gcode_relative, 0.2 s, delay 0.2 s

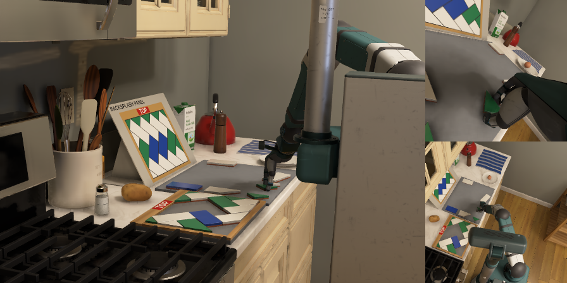R 589 414 25, -7 16 -98, 92 39 0, 24, tips 15 20 124, 15 74 125, 6 44 75. Base. Camera -1211 11 540, 93 31 -20, 32 -95 3

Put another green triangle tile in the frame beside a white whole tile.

G91 G1 X0.0 Y0.0 Z0.0 A0.0 B0.0 C0.0 S17.3
M100 (thumb) 0.0 4.6 -0.1
M100 (index) 0.1 -5.6 0.2
